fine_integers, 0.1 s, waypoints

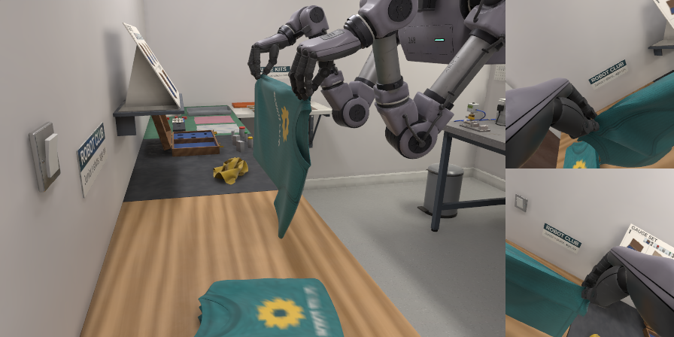R 481 -217 404, 25 19 -95, 97 0 26, 0, tips 14 37 124, 21 52 126, 5 52 126, -11 47 122, -28 49 109. L 482 209 403, 25 -18 -95, -97 1 -26, 2, tips 15 -36 125, 21 -52 126, 5 -52 126, -11 -48 122, -28 -49 109. Base. Camera 732 987 501, -18 -94 -31, -98 19 -1
48129,-21727,40360,21316,21838,4904,0,1440,3732,12444,2080,5188,12605,500,5185,12610,-1077,4733,12208,-2842,4870,10878,48152,20891,40336,-21199,21900,-4831,151,1518,-3551,12546,2082,-5208,12610,500,-5196,12613,-1085,-4822,12190,-2842,-4869,10878,0,0,0

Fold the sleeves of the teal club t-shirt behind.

48194,-21799,39756,21296,21828,4983,0,1859,6868,10874,1960,3249,11735,500,4107,12036,-1037,4793,12198,-2846,4873,10878,48246,20866,39864,-21212,21990,-4761,0,1926,-7152,10860,1888,-3173,11734,500,-4100,12016,-1031,-4735,12204,-2845,-4873,10878,3,-22,-2
